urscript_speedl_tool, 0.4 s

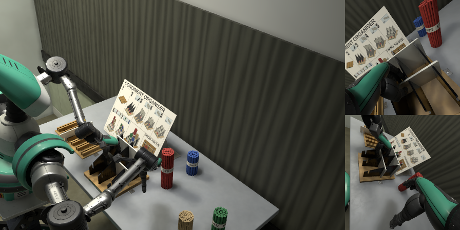R -62 988 1009, 0 100 1, 7 -1 100, 96, tips 15 -12 123, 21 106 124, 4 106 125, -13 107 122, -28 104 102. L -227 1093 1239, 4 100 -1, -75 2 -67, 12, tips 13 -32 124, 22 -59 125, 5 -60 125, -10 -41 58, -21 -38 54. Base. Camera 1194, 2 56 82, 100 -4 0

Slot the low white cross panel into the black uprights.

speedl(in_tool([0.000, 0.000, 0.000, 0.00, 0.00, 0.00]), a=5) # right
rq_move(0) # right
set_thumb([0.000, 0.000, 0.000]) # right
set_index([0.000, 0.000, 0.000]) # right
set_middle([0.000, 0.000, 0.000]) # right
set_ring([0.000, 0.000, 0.000]) # right
set_little([0.000, 0.000, 0.000]) # right
speedl(in_tool([0.001, -0.001, -0.019, 0.00, 0.00, 0.00]), a=5) # left
rq_move(203) # left
set_thumb([0.005, 0.015, 0.002]) # left
set_index([0.005, -0.019, -0.001]) # left
set_middle([0.005, -0.020, 0.000]) # left
set_ring([0.000, 0.003, 0.011]) # left
set_little([-0.001, 0.000, 0.007]) # left
set_base([0.000, 0.000, 0.000])
